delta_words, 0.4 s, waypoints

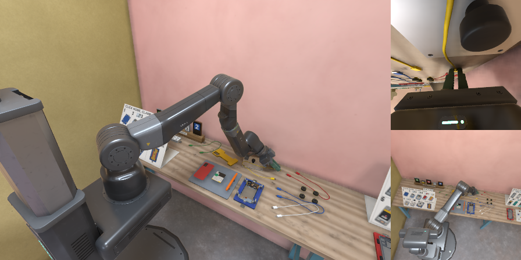R 447 695 766, 73 65 -21, 27 0 96, 9. Base. Camera 711, 1 52 85, 100 -2 0

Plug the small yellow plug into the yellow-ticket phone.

R left 4 up 24 near 4 tipaway 1 cw 2 close 9 B500500500
